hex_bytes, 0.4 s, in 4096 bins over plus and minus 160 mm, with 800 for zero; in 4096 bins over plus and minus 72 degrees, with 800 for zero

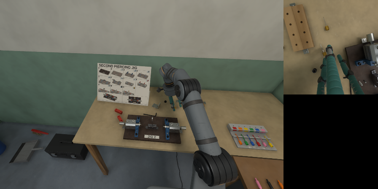R 248 655 622, 33 94 -7, 38 -20 -90, 50. Base. Camera 714, 0 66 75, 100 0 0

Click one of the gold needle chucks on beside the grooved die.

89F70F87F82789474F9CA800800800
